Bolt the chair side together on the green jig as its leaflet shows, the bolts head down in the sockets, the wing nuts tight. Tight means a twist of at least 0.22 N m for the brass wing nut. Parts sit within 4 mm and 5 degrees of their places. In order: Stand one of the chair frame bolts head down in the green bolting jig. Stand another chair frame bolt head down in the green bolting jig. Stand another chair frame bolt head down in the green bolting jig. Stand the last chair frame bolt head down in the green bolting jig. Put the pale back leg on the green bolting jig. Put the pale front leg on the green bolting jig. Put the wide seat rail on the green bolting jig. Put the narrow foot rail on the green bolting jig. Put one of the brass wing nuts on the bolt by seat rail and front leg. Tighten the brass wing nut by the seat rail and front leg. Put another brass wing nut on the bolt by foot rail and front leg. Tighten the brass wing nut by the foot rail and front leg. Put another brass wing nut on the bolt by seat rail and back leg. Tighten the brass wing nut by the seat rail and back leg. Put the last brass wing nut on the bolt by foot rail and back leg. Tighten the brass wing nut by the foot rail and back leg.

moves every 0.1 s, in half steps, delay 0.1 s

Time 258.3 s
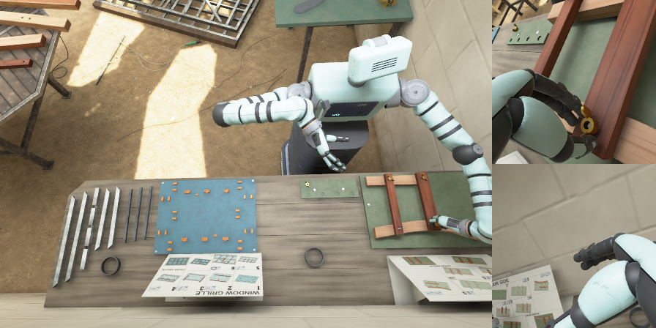C569 R562701329591535478476501403081t513490603i518589604m503590605e463719379 L681800288510599494587488452020t512477604i520445605m505445605e693749349

L499496504
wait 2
L500486502500454498500
L502474500500406498500e562486548
L504470501500388500500i500499500e571478563
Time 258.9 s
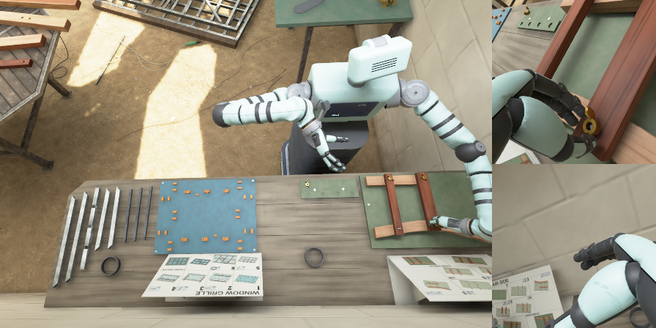C569 R562701329591534478477501403081t513490603i518589604m503590605e463719379 L681799288513599497596487474019t512477605i520446605m505445605e696749351

L505472503498386501500t501500500e567476564
L505482503498386501500e558474566
L504492501498386501500e543470552
L502496500498388501500t500501500
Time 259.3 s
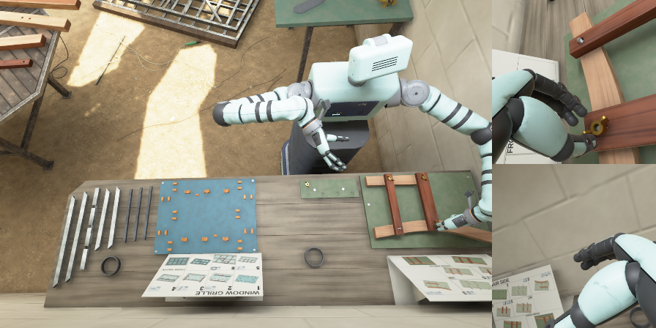C569 R562701330591535478477501403081t513490603i518589604m503590605e463719380 L682795288512599508581486556019t513476605i520445605m505445605e710743365

L501496502498388501500
L503496505498388501500
L500494506498388501500
L500494506498388501500
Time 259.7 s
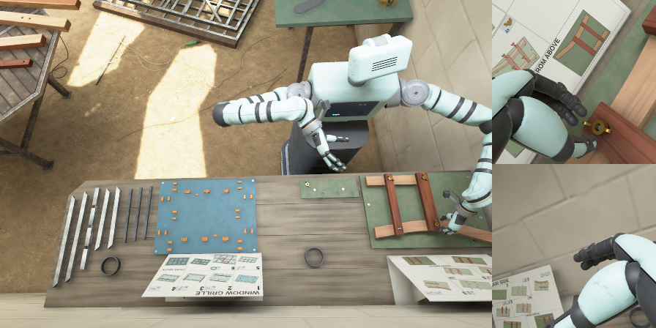C569 R562701329591535478477501403081t513490603i518589604m503590605e463719379 L683795289502599514511486598020t513477605i520444605m505445605e715736372

L501496504498388500500
L499498504499386498500
L497498505500386498500
L497496505500388498500
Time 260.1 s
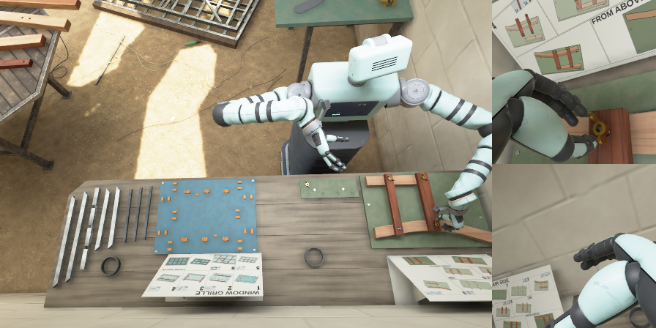C569 R562701329591535478476501403081t513490603i518589604m503590605e463719379 L682795290490599509432487572020t513477605i520444605m505445605e711734367

L499498506500396498500
L499518504500436498500
L497534503500486498500
L500526502502544499500
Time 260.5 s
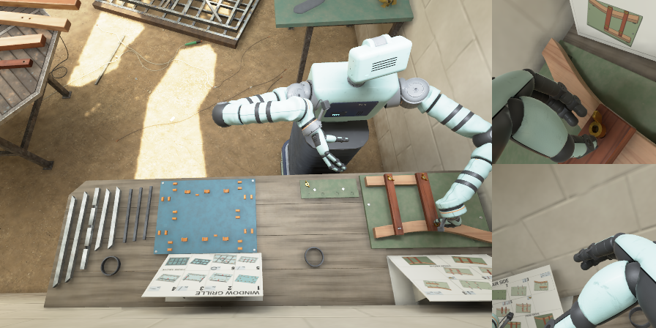C569 R562701329591534478476501403081t513490603i518589604m503590605e463719379 L682798290487599502403487521020t513477605i520444605m505445605e703733357

L504508501502590499500e537508540
L502498500500610500500e545502552
L500496498500614502500
L500496498500614502500t499499500
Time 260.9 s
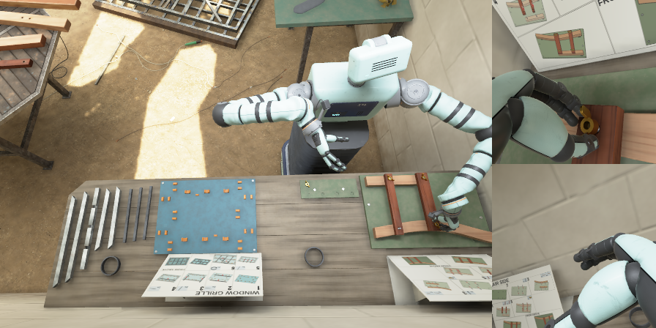C569 R562701330591535478477501403081t513490603i518589604m503590605e463719379 L682801289492599510436487576021t514478605i520444605m505445605e709736363

L499496498500614502500
L499496498500614502500
L498496500498614501500
L496496499498614501500t498499500
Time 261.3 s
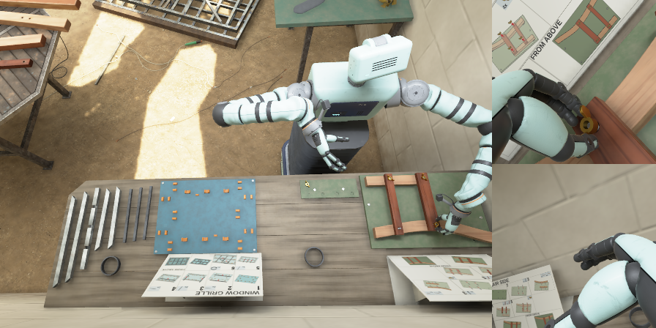C569 R562701329591535478477501403081t513490603i518589604m503590605e463719379 L682801289503599514516486598020t513477605i520443605m505445605e714737371

L496496499500614502500i500502501
L496496499500614502500i500502500
L496496501500612502500
L495496503500612502500t499499499
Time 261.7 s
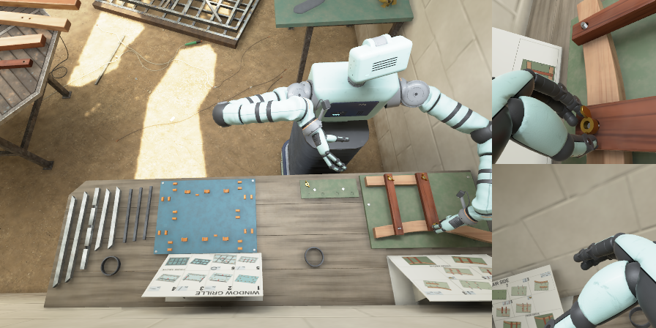C569 R562701330591535478476501403081t513490603i518589604m503590605e463719379 L682801288511599507585487550020t513477605i520444606m505445605e712744367

L495496505500612500500
L495496505500614498500i501502500
L495494505500606498500
L497494505500564498500
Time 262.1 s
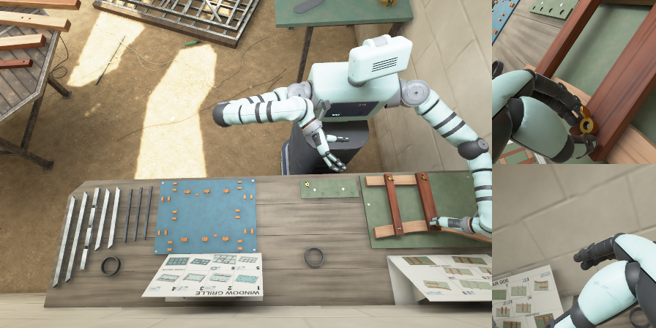C569 R562701329591535478476501403081t513490603i518589604m503590605e463719379 L681801288511599496594489468020t513477604i520444606m505445605e699749354

L499494504500522498500i500502499
hold
L501496504500500498500
hold
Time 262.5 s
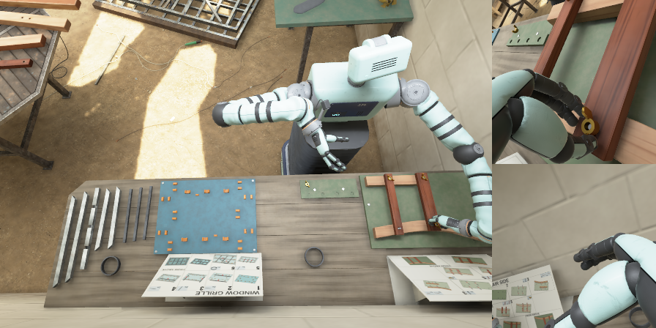C569 R562701330591535478476501403081t513490603i518589604m503590605e463719380 L681800288510599494587488451020t512477604i521445605m505445605e693749349

Li499501500
L500492502500474498500e514492510
L500482500500428498500e547484536
L504474501500398500500i500499500
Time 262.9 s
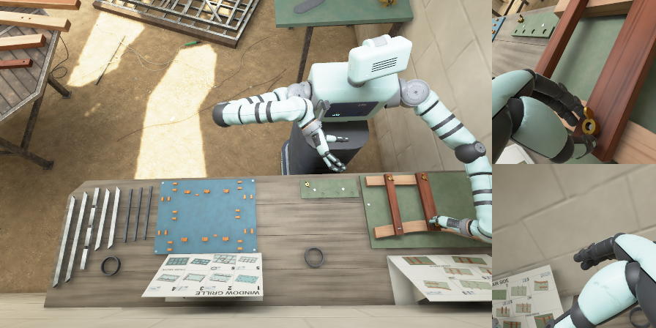C569 R562701329591534478477501403081t513490603i518589604m503590605e463719379 L681800288512599496593487466019t512477604i520446605m505445605e695748350

L506470501498388501500t501500500
L506476501498386501500
L504486501500386502500
L503494503500388502500
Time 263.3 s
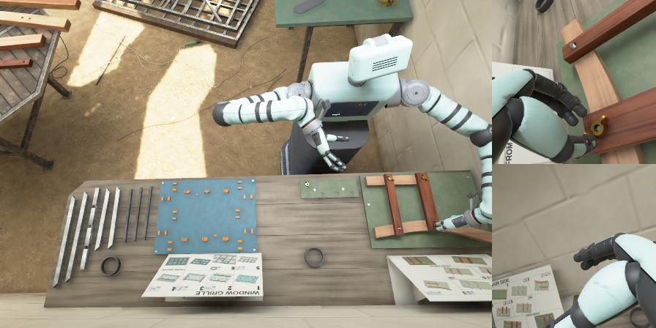C569 R562701330591535478477501403081t513490603i518589604m503590605e463719380 L682795288512599507587486547019t513476604i520445605m505445605e709743364

L503496503498388501500
L501496502498388501500
L501494504498388500500
L500494506498388500500
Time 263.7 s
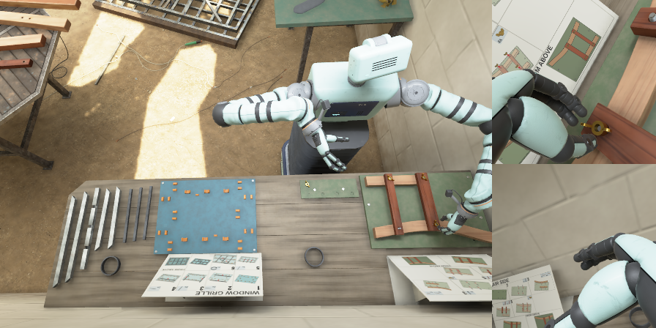C569 R562701329591535478477501403081t513490603i518589604m503590605e463719379 L682795289502599514521486597019t513477604i520445605m505445605e715735372

L500496506498386500500
L501496504499386498500
L501496504499388498500e462490447
L499496506499388498500
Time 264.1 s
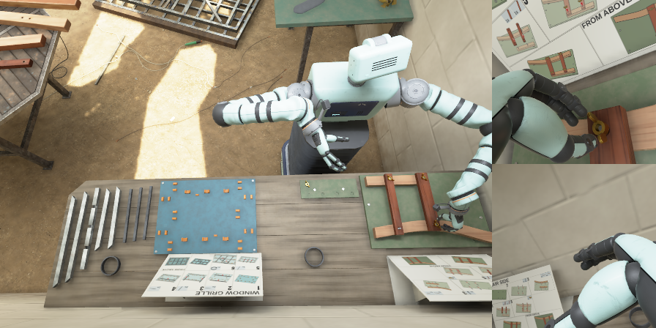C569 R562701329591535478476501403081t513490603i518589604m503590605e463719379 L682795290491599510440486579019t513477604i520445605m505445605e712733368

L497494505500388498500
L497508505500414498500
L499528504501458496500
L500532502500516498500
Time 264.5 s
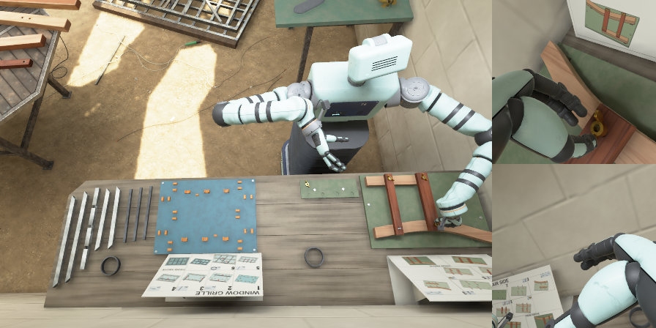C569 R562701329591534478476501403081t513490603i518589604m503590605e463719380 L682797290487599502403487521019t513477604i520445605m505445605e703731357

L502516500500572500500
L504502499500602500500
L502496500500612500500
L500496498500614500500
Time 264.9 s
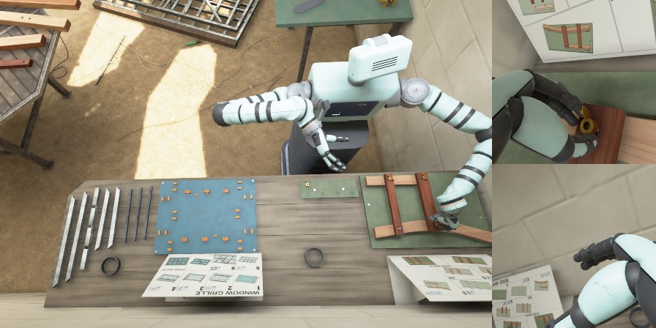C569 R562701330591535478477501403081t513490603i518589604m503590605e463719380 L682801290491599509428487568020t514477604i520444605m505445605e708735362

L500496498500616500500t498500501
L499496498500616502500
L499496498498614501500
L499496498498614501500
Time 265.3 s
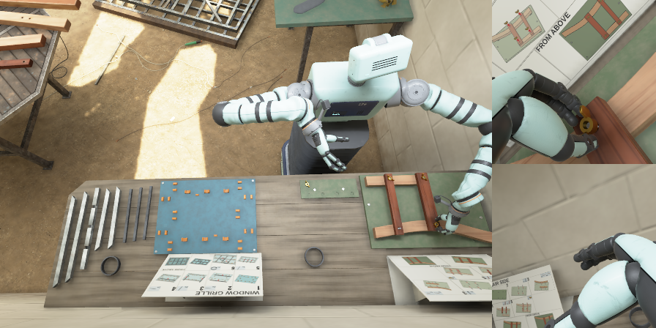C569 R562701329591535478477501403081t513490603i518589604m503590605e463719380 L682801289501599514506486599021t513477605i520444605m505445605e714736371

L496496499500614502500
L496496499500614502500i500502500
L496496501500614502500t499499499
L493494502500614502500e454528443
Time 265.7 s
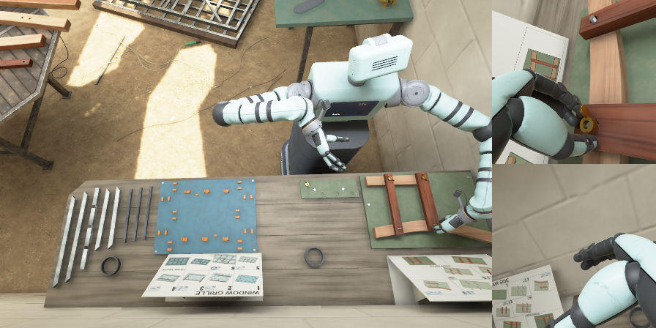C569 R562701329591535478476501403081t513490603i518589604m503590605e463719380 L682801288511599508579486559020t513477605i520444606m505445605e712742368

L493496502500612502500
L495496505500612500500
L495494505500612498500
L497494505500588498500
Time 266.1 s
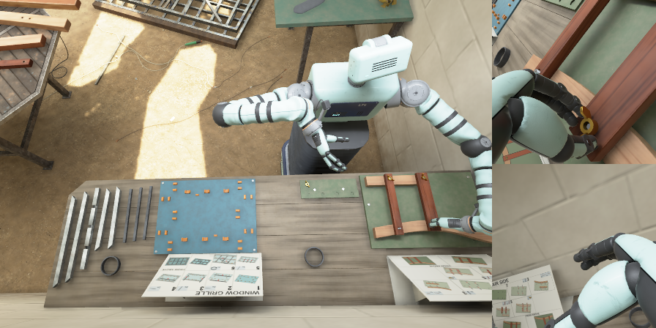C569 R562701329591535478476501403081t513490603i518589604m503590605e463719379 L681801288511599497597488478020t513477604i520444606m505445605e701747355

L499494504500542498500
L499496504i501501499
hold
hold
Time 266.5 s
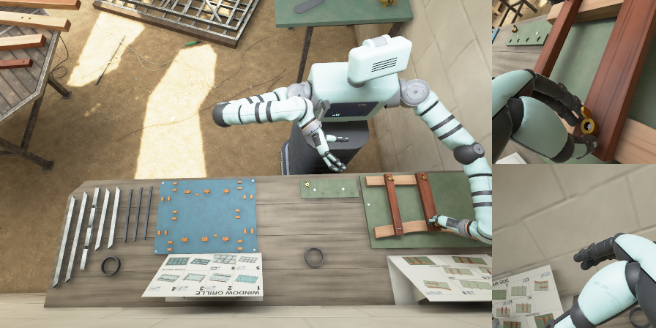C569 R562701329591535478476501403081t513490603i518589604m503590605e463719379 L681801288510599494587488451020t513478605i520445605m505445605e693748349

hold
L502486500500452498500t499498499i500501500
L502474500500404498500e564482551
L503470503498388500500t500499500i499500501e573474562
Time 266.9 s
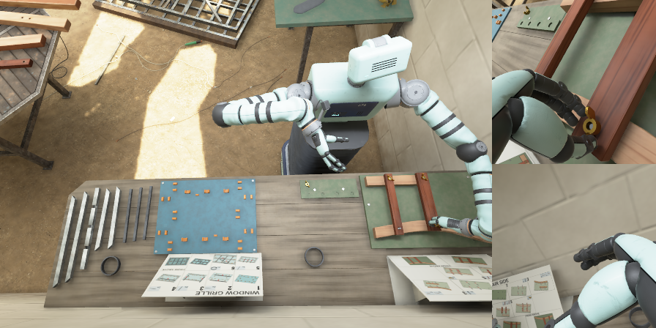C569 R562701329591534478477501403081t513490603i518589604m503590605e463719379 L681799288513599498596487474019t512477604i521445605m505445605e696747351

L506472501498386501500t501501501e566470566
L506482501498388501500i500499500
L506492501500386502500
L503496503500386502500
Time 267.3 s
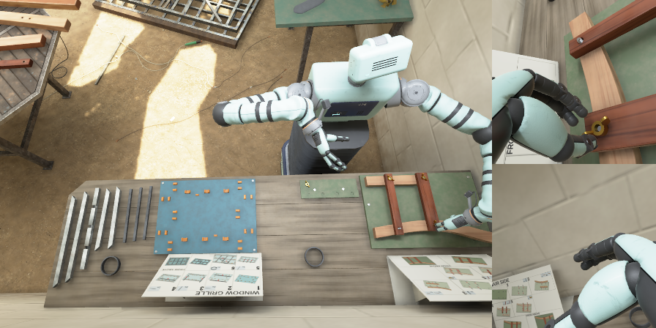C569 R562701330591535478477501403081t513490603i518589604m503590605e463719380 L682795288512599508582486556019t513477605i520445605m505445605e710741365

L503496505498388501500
L503496505498388501500
L500496506498388500500
L499496506498388500500
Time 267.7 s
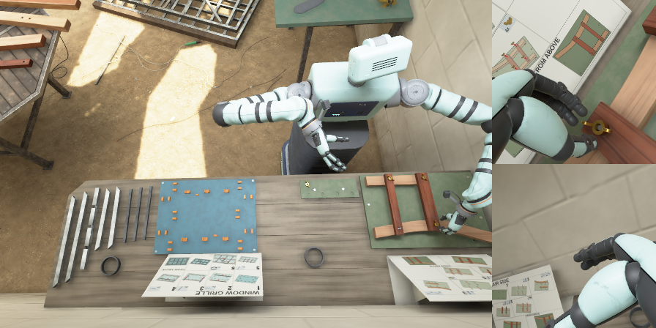C569 R562701330591535478477501403081t513490603i518589604m503590605e463719379 L683795289501599514510486598020t513477605i520444605m505445605e715733372

L501496504498388500500
L501496504499386498500
L499496506499386498500
L497496505500388498500e449486440
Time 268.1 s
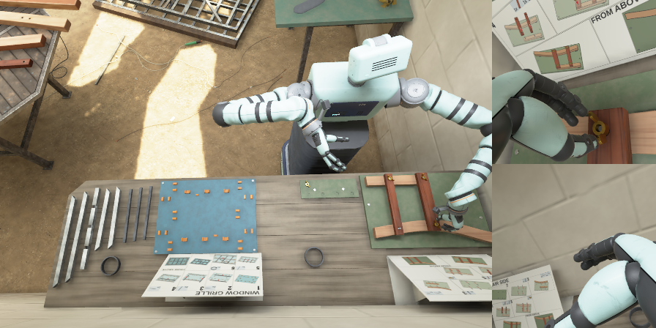C569 R562701329591535478476501403081t513490603i518589604m503590605e463719379 L682795290490599509431487572020t513477605i520444605m505445605e711731366

L497500505500396498500
L499516504501436496500
L499534504502486499500
L501526502502544500500
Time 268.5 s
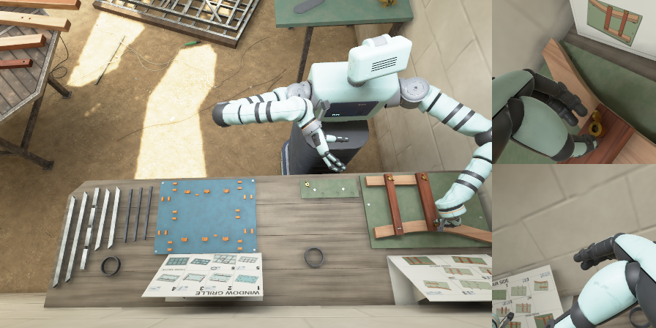C569 R561701329591534478476501403081t513490603i518589604m503590605e463719379 L682798290488599502403487521020t513477605i520444605m505445605e702729356

L504508501500590500500
L502498500500610500500
L500496500500614500500
L500498498500614502500i499501500
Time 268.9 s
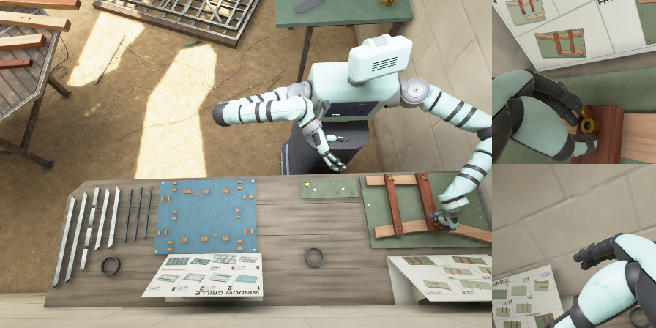C569 R562701330591535478477501403081t513490603i518589604m503590605e463719380 L682801290492599510436487576020t514477605i520444605m505445605e709733363

L499498498500614502500t498499499
L499496498500614502500
L499496498498614501500
L498496500498614501500
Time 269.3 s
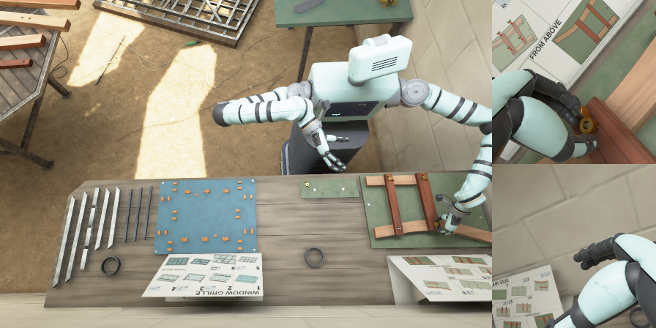C569 R562701329591535478477501403081t513490603i518589604m503590605e463719379 L682801289502599514516486598020t513477604i519444605m505445605e714734371

L496496499500614502500
L494496500500614502500i501502500
L494496500500614502500
L495494503500614502500
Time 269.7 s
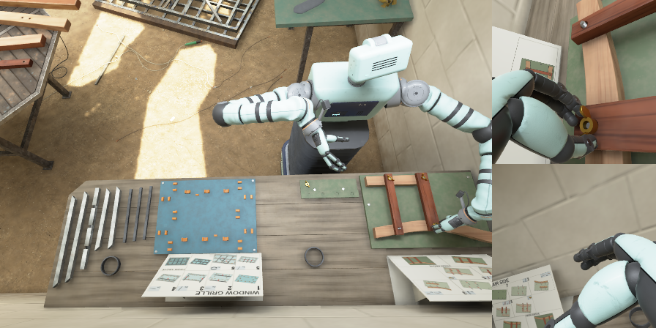C569 R562701329591535478476501403081t513490603i518589604m503590605e463719379 L682801288511599507585487551020t513477604i520444606m505445605e712742367

L495494505500614500500i500502500e436516433
L495496505500612500500
L495494505500604500500
L497496505500566498500t499500501
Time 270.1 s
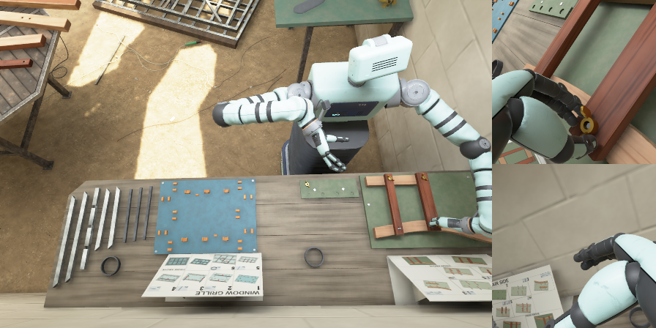C569 R562701329591535478476501403081t513490603i518589604m503590605e463719379 L681801288511599496594488469020t513477604i520444606m505445605e699747353

Li500502499
Lt499499500
hold
hold
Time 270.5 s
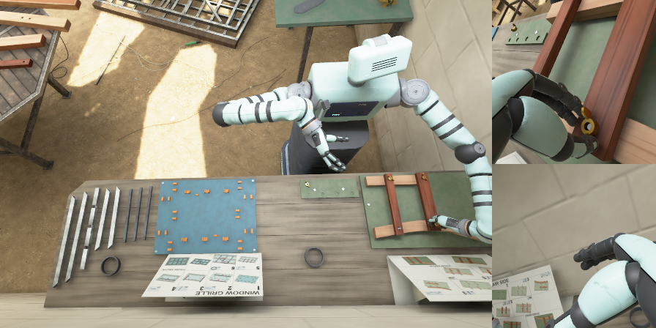C569 R562701330591535478476501403081t513490603i518589604m503590605e463719380 L681801288511599494587487452020t512478605i520445605m505445605e694747349

L500496502t499498500
L500490502500476500500i500501500
L501480502500430500500
L504474501500398500500t500499500i500499500
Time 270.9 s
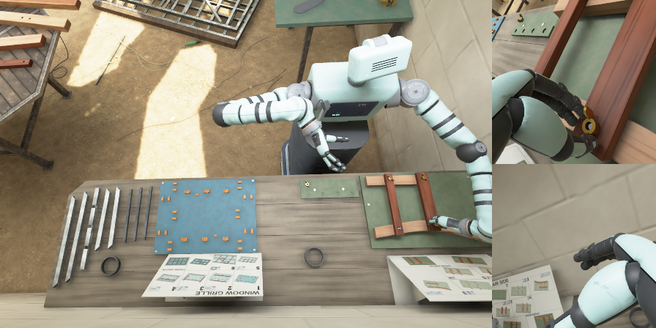C569 R562701329591534478477501403081t513490603i518589604m503590605e463719380 L681800288512599496593487466019t512477605i520446605m505445605e695747350

L504470501500388502500t501500500
L504476501500386502500t501501500
L504488501498386501500
L504494501498388501500
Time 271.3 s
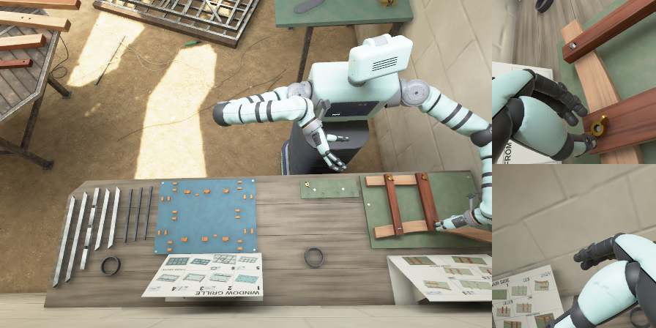C569 R562701330591535478477501403081t513490603i518589604m503590605e463719380 L682795288512599507587486547019t512476605i520445605m505445605e709742363

L503496503498388501500
L501496504498388500500
L500496506498388501500
L500496506498388501500e492476490
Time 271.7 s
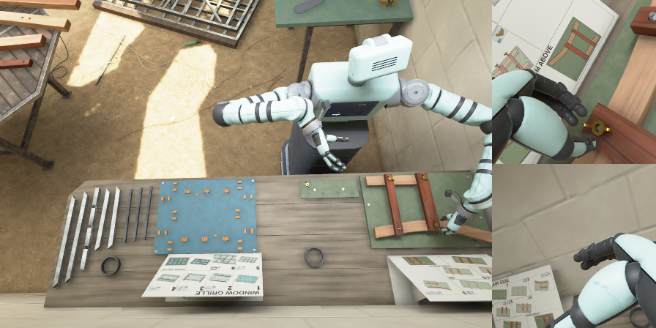C569 R562701329591535478477501403081t513490603i518589604m503590605e463719379 L682795289503599513521486597020t512477605i520445605m505445605e715734372

L501496504498388500500
L501494504500388498500
L499496504500388498500
L497496505499386498500
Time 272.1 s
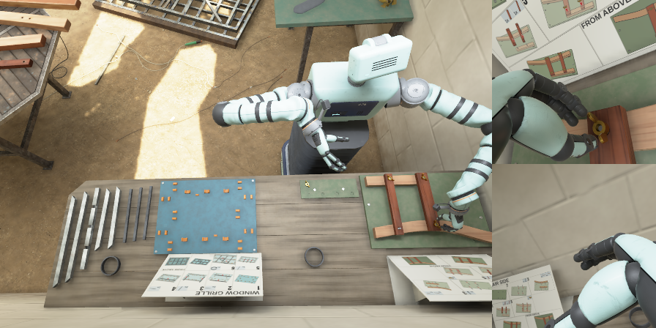C569 R562701330591535478476501403081t513490603i518589604m503590605e463719379 L682795290491599510440486579020t512477605i520445605m505445605e712731367

L497496505500386498500
L497508505501414496500
L497528503501460496500
L500532502500516498500
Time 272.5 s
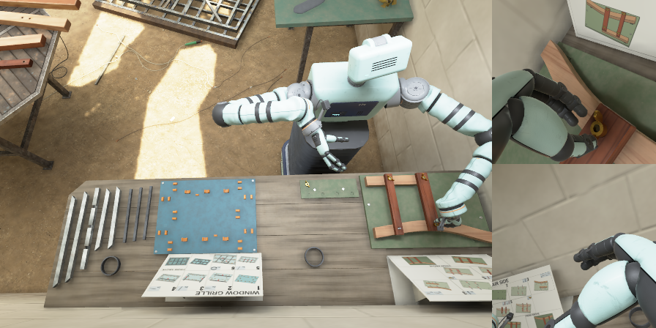C569 R562701329591534478476501403081t513490603i518589604m503590605e463719379 L682797290488599502403487521020t512477605i520445605m505445605e703730356

L504516501500572500500e528512528
L504502499500602500500e544504548
L502496500500612500500
L500496500500614500500
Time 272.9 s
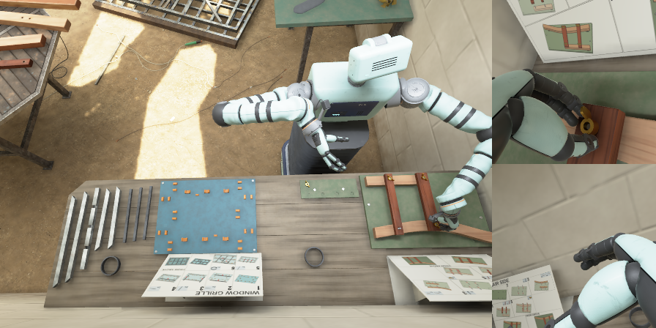C569 R562701330591534478477501403081t513490603i518589604m503590605e463719380 L682801289491599509428487568020t513477605i520444605m505445605e707733361

L499496498500614502500
L499496498500616502500i500501500
L499496498500614502500t499499499
L499496498500614502500
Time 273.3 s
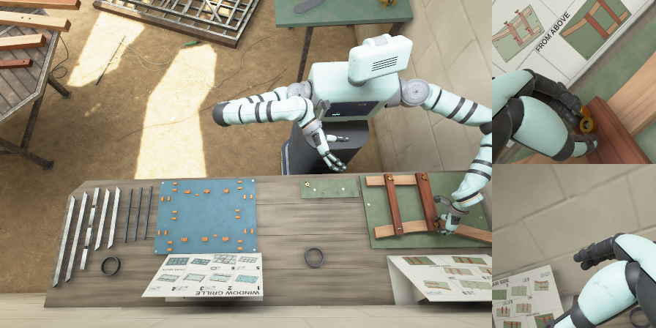C569 R562701329591535478477501403081t513490603i518589604m503590605e463719380 L682801289501599514506486599021t513477605i520443605m505445605e714734370

L496494499498614501500i500502500
L494494499498612501500
L494496500500612502500t498500500
L493496502501614502500
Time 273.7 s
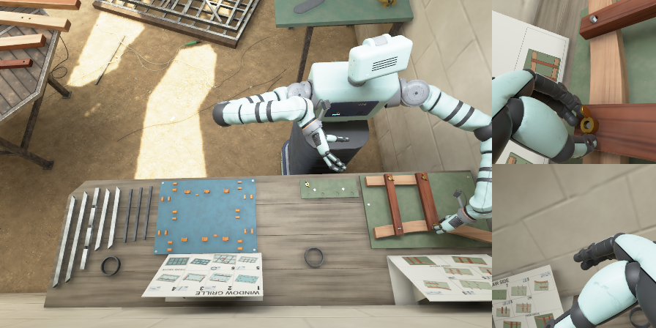C569 R562701329591535478476501403081t513490603i518589604m503590605e463719380 L682801288511599508579487560020t513477604i520444606m505445605e712740368

L495496503500614500500
L495496505500612500500t499499500
L495496505500612498500i500502499
L497494505500588498500
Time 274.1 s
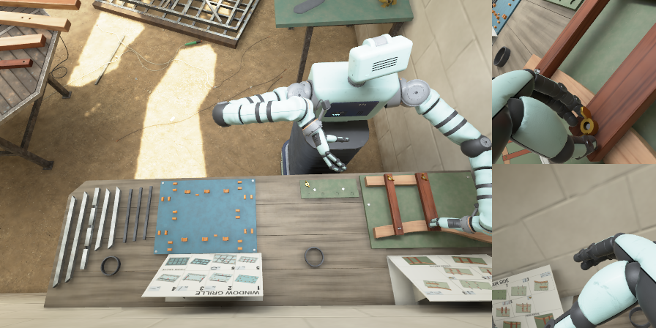C569 R562701329591535478476501403081t513490603i518589604m503590605e463719380 L681801288511599497597489479021t512478604i520444606m505445605e701747355

L499494504500542498500
L499496504
Lt499498500i500501500
hold
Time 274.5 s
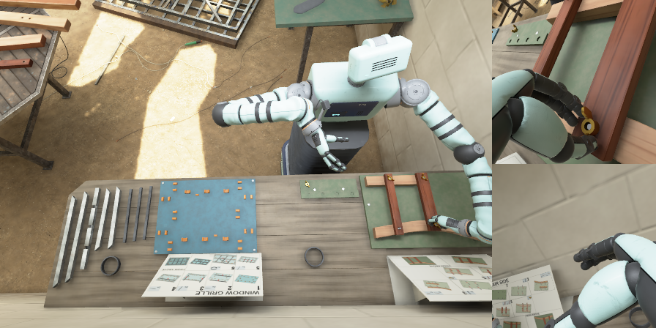C569 R562701329591535478476501403081t513490603i518589604m503590605e463719380 L681801288510599494587488451020t512478605i520445605m505445605e693748349

L500490502500474498500
L502482500500428498500t500498499
L504474501500398500500t500498499i500499500
L506470501500388500500t501500500e568472564
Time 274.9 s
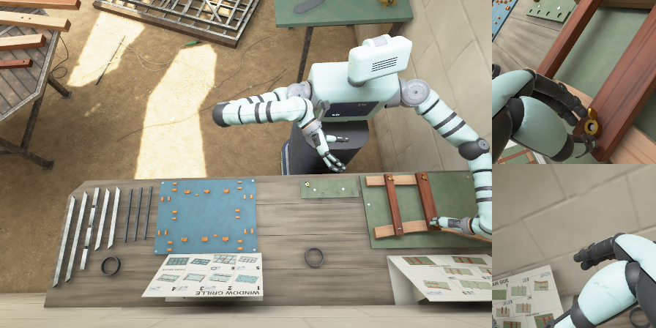C569 R562701329591534478477501403081t513490603i518589604m503590605e463719380 L681799288513599499598487485018t512476604i520446605m505445605e698747353

L506476501498388500500e559464560
L504488501498388501500
L503494503498386501500t500501500
L503496503498386501500
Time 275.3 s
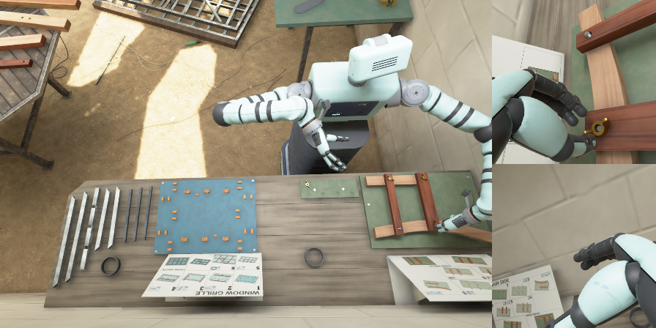C569 R562701330591535478477501403081t513490603i518589604m503590605e463719380 L682795288511599509575486565019t513476604i520445605m505445605e711740366

L503496505498388501500
L502496507498388501500
L501496504498388500500
L501496504498388500500
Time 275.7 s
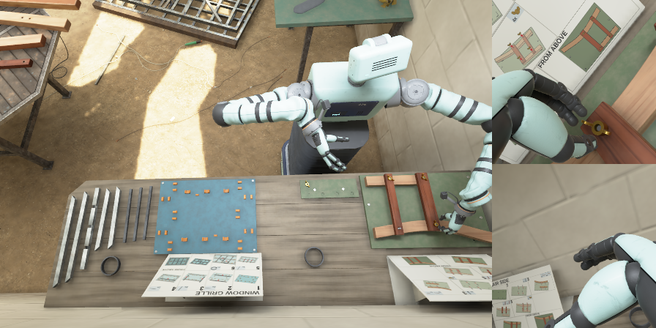C569 R562701330591535478477501403081t513490603i518589604m503590605e463719379 L682795289499599514500486599020t513477604i520445605m505445605e715732372

L501496504498388500500
L500496506500388498500
L499496506500388498500e453488441
L497496505500386498500
